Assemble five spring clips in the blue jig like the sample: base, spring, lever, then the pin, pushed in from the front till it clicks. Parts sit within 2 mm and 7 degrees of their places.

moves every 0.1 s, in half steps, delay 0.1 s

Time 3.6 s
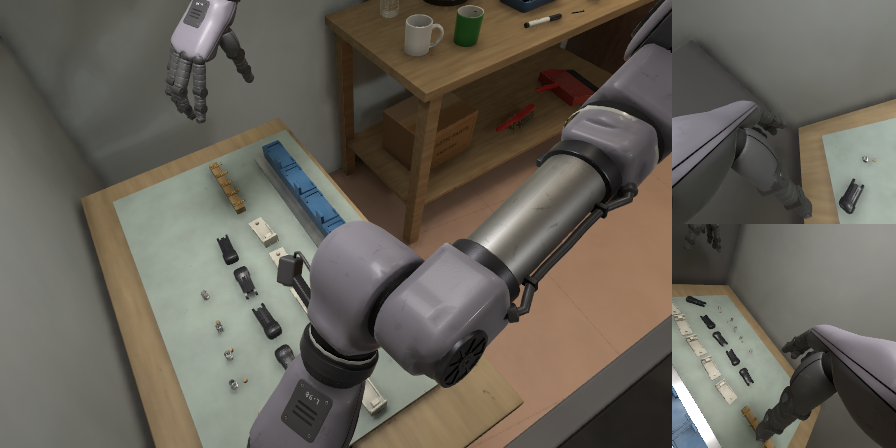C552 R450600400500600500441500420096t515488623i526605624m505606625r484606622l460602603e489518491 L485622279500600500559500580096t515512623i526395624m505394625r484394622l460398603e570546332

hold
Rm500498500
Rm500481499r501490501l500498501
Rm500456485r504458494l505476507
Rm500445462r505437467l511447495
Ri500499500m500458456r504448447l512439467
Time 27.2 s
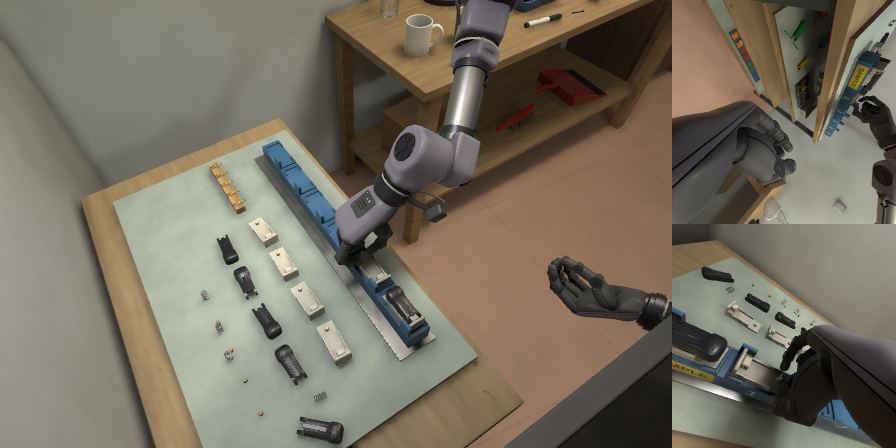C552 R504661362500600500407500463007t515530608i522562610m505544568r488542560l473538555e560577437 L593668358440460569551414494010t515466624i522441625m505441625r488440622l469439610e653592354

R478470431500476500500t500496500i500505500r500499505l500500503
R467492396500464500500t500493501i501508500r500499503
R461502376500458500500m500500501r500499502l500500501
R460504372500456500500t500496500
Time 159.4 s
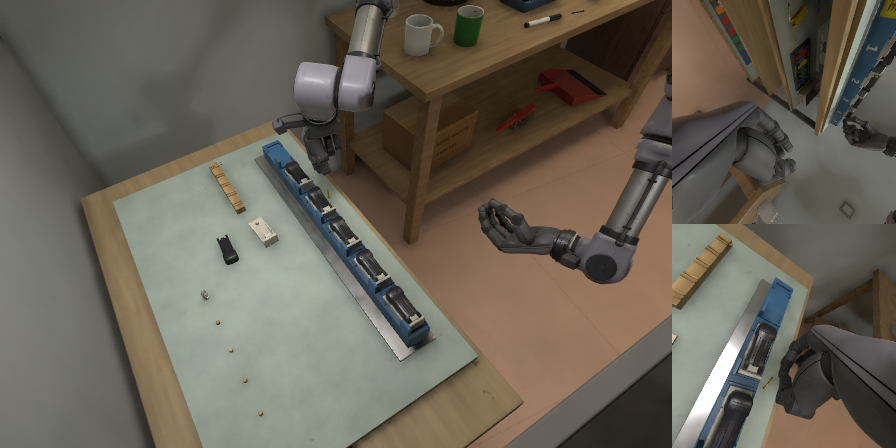C552 R486661415519591464474540588000t516541607i521550609m505545563r488543556l472540551e521573475 L569668393442460571551414492010t515466624i522441625m505441625r488440622l469439610e628592388

hold
R500496500i500494497
R496470501t501504498
R486442503503500503500t500501500i500498499m500501499l500500499
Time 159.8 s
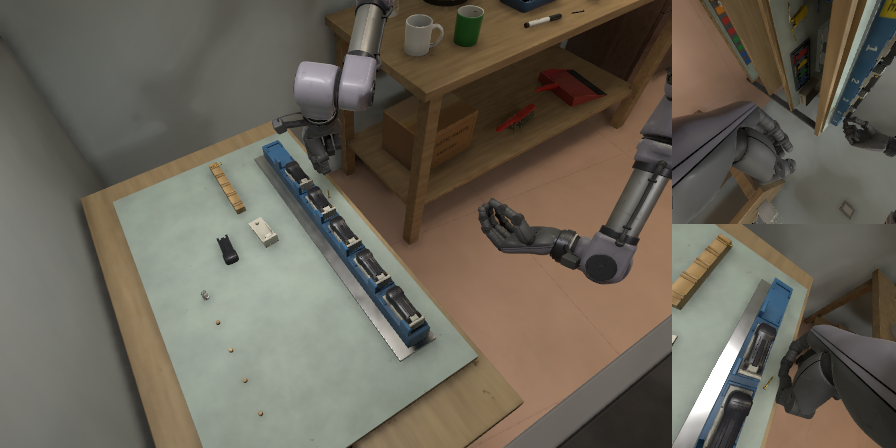C552 R486659415518591464474540588000t516541607i521550609m505545563r488543556l472540551e519572476 L569668393442460571551414492010t515466624i522441625m505441625r488440622l469439610e628592388

R446450515511500508500m500500502r500500502l500499501
R406480526521498515500t500501500m500499503r500499503l500499502
R379502530526498519500t501500500m500499504r500499503l500499503
R375510532527498521500m500499503r500499503
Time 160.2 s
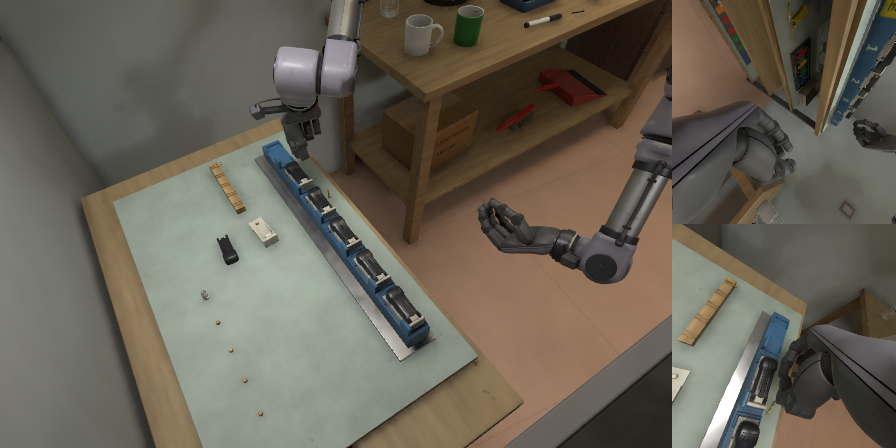C552 R472653419511596473471529591000t515541607i521551610m505544565r488542558l472539552e509567477 L569668393442460571551414492010t515466624i522441625m505441625r488440622l469439610e628592388

R373516533527496524500l500499502
R377518532527496524500t500501500
R382528533527498521500m500500501
R390538530526498519500
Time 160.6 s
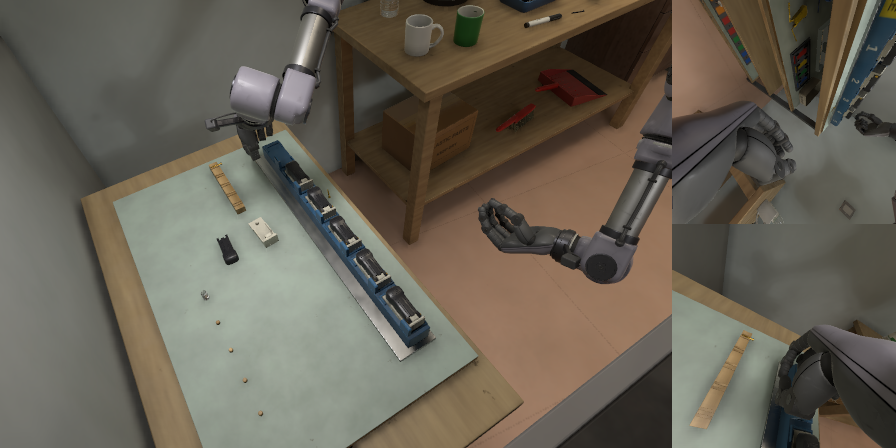C552 R444656427496600493466506594000t516540608i521551610m505544567r488541560l473538555e500571467 L569668393442460571551414492010t515466624i522441625m505441625r488440622l469439610e628592388

R428550520517498514500
R468558508509498508500
R493546502
hold
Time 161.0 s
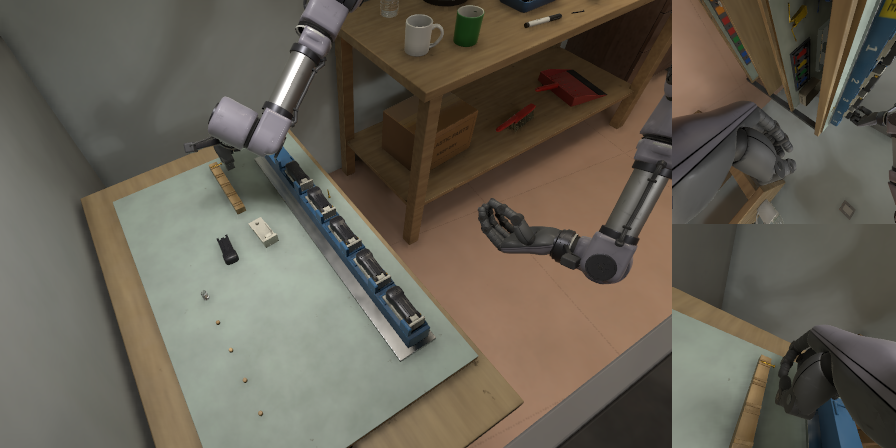C552 R431667430489599503465493593000t515540608i521551610m505544568r488541560l473538555e500580450 L569668393442460571551414492010t515466624i522441625m505441625r488440622l469439610e628592388

hold
hold
hold
hold
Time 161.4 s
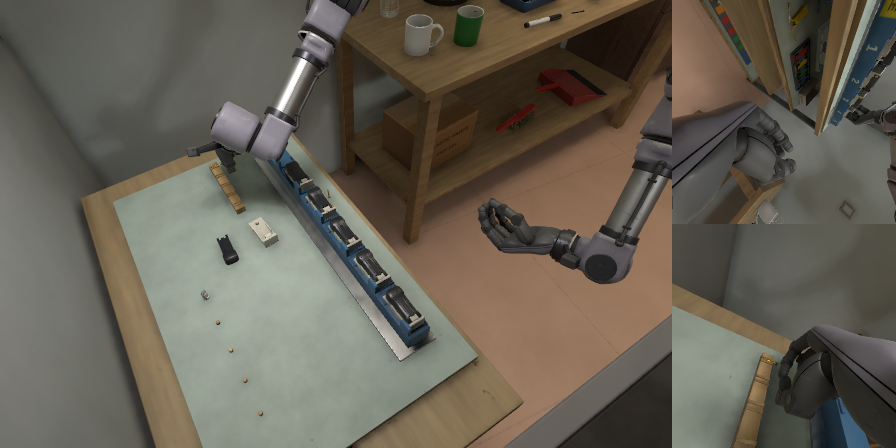C552 R431667430488599503465493593000t515540608i521551610m505544568r488541560l473538555e501580450 L569668393442460571551414492010t515466624i522441625m505441625r488440622l469439610e628592388

hold
R503502500
hold
hold
hold
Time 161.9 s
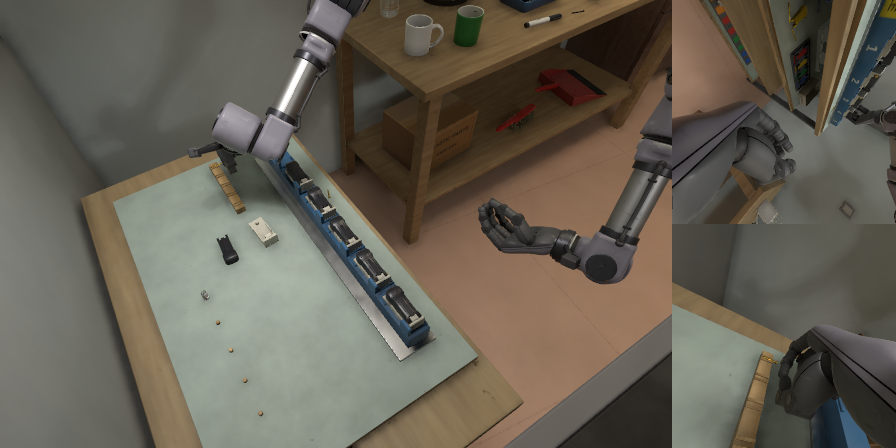C552 R431668430488599503465493593000t515540608i521551610m505544568r488541560l473538555e501581450 L569668393442460571551414492010t515466624i522441625m505441625r488440622l469439610e628592388

R499466499
R506436497
R538430489501492499500t500499500i500501499m500500502r500499502l500500501
R580446477501484496500t500495501i500506500m500500504r500499504l500499503
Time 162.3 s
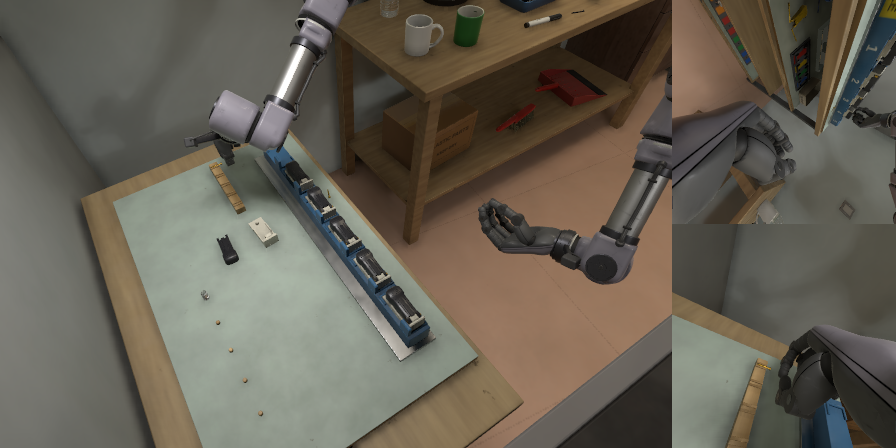C552 R432659430488599503464493593000t515540608i521551610m505544568r488541560l473538555e499578455 L569668393442460571551414492010t515466624i522441625m505441625r488440622l469439610e628592388

R610472470501478496500t500492501i501509500m500500506r500499505l500499504
R624490464501474496500r500499504l500499504
R630500464503474494500i500505500
R630502464503474494500r500500501l500500501
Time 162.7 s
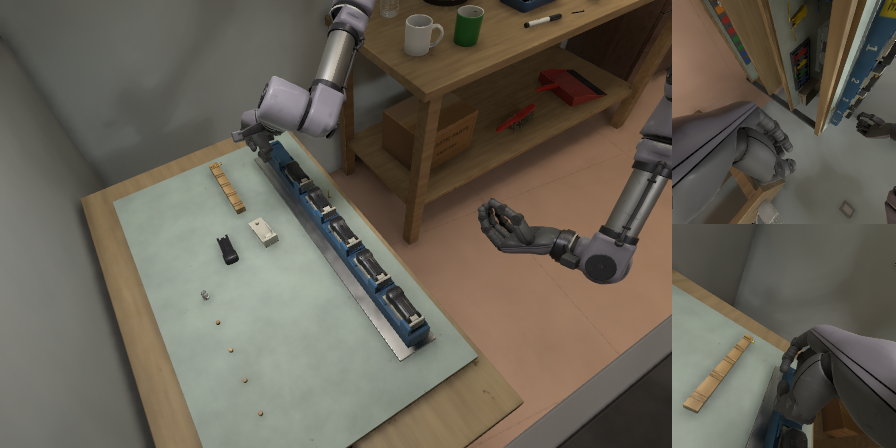C552 R455654423490599502449493586003t515533608i522559610m505544574r489540566l473537559e511578465 L569668393443460571551414492010t515466624i522441625m505441625r488440622l469439610e628592388

R625502463501474496500
R624508464501474496500
R600540472501480496500
R573572479500486497500
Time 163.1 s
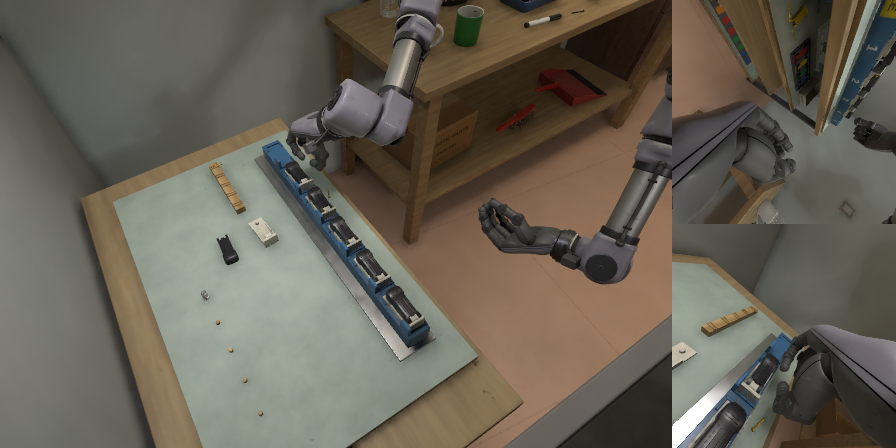C552 R481655416493600503434493575005t515532609i522561609m505544574r489540566l473537560e539583463 L569668393443460571551414492010t515466624i522441625m505441625r488440622l469439610e628592388

R537580488499492499500
R513566496
R500538500
hold
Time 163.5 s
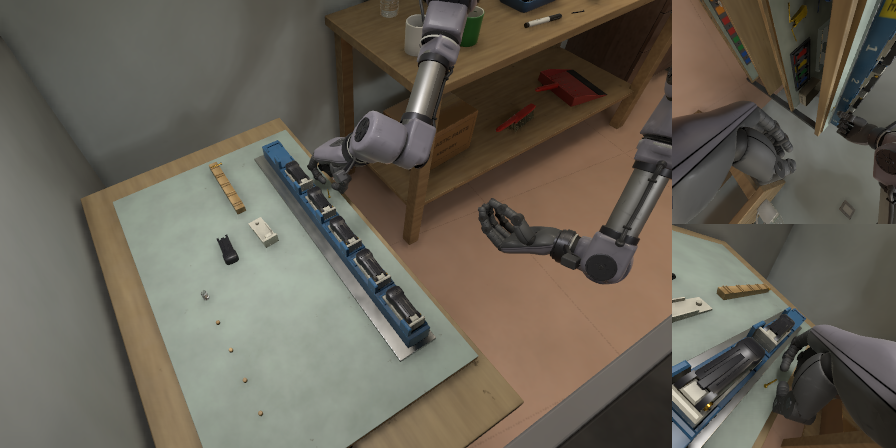C552 R489670414494600502430494572005t515532609i522561609m505544574r489540566l473537560e549586456 L569668393442460571551414492010t515466624i522441625m505441625r488440622l469439610e628592388

hold
R500500500
R500502500
R496512499497508500500
R493520499493514499500
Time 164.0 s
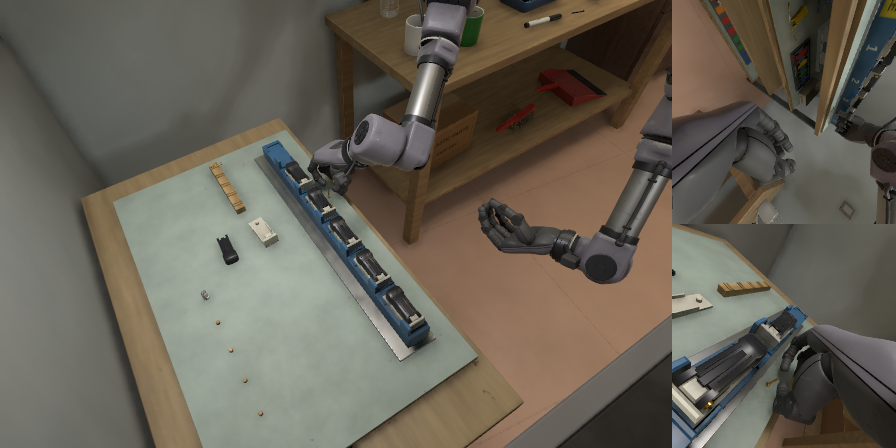C552 R489671414494600502431494572005t515532609i522561609m505544574r489540566l473537560e548586455 L569668393442460571551414492010t515466624i522441625m505441625r488440622l469439610e628592388

R493520499
R497516500499504499500
hold
R501502499
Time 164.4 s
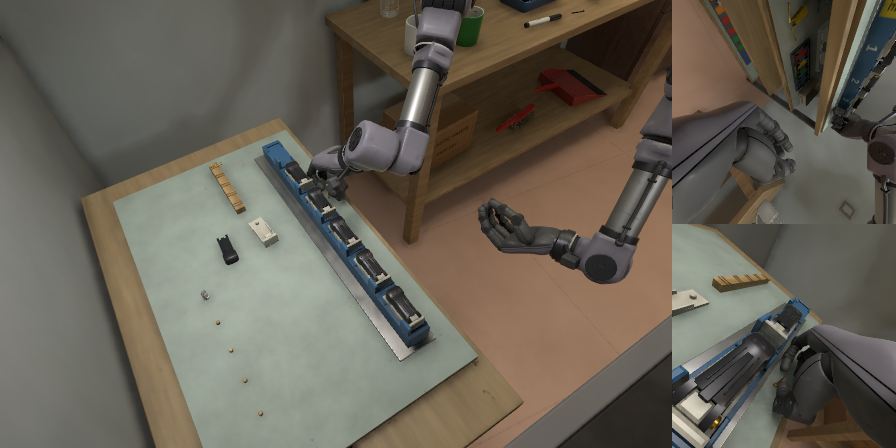C552 R487675414495600500435497576005t515532609i522561609m505544574r489540566l473537560e546587453 L569668393442460571551414492010t515466624i522441625m505441625r488440622l469439610e628592388

hold
hold
Rt500503500i500498500
Rt500506500i499495500
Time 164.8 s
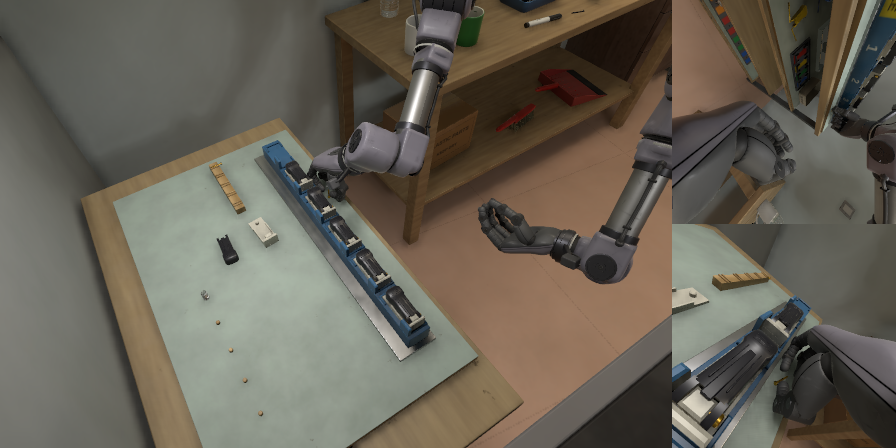C552 R487675414495600500435497576005t515532608i522561609m505544574r489540566l473537560e546587453 L569668393442460571551414492010t515466624i522441625m505441625r488440622l469439610e628592388

hold
Rt500504500i499495500
Rt500503500i499495500
Rt500503500i499495500
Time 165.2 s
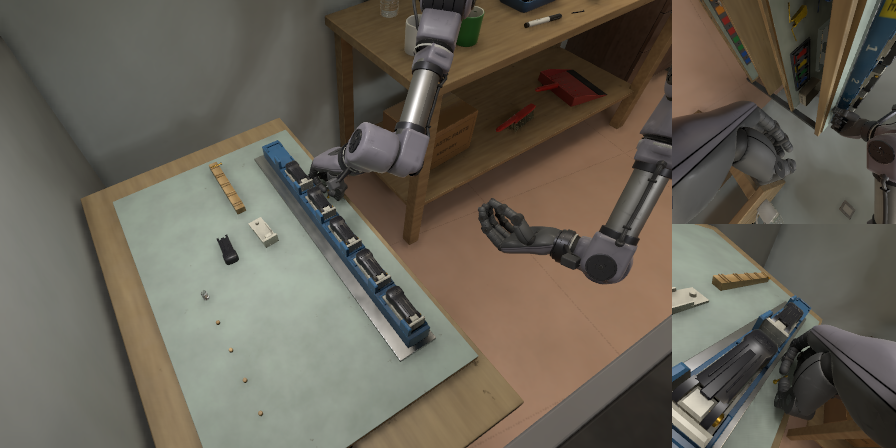C552 R488675414495600500435497576000t515538609i522556610m505544574r489540566l473537560e546587453 L569668393442460571551414492010t515466624i522441625m505441625r488440622l469439610e628592388

Rt500503500i500496500
Rt500499499i500499499
Rt501502498i500497497m500500499r500500499l500500499
Rt501503498i500496497m500500497r500500497l500500497
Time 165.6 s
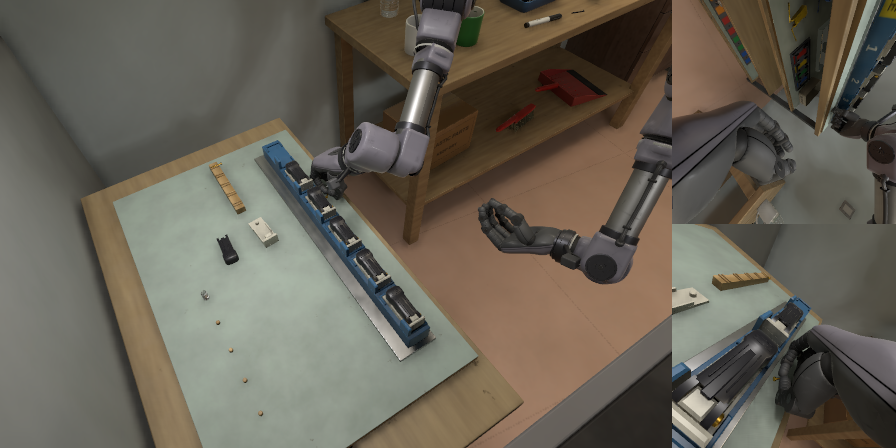C552 R488675414495600500435497576000t515539608i521552610m505544574r489540566l473537560e546587453 L569668393442460571551414492010t515466624i522441625m505441625r488440622l469439610e628592388

Ri500497498
R500492500m500500497r500500497
R500486500i500496498m500500497r500500497l500500498
Rm500500497l500500498
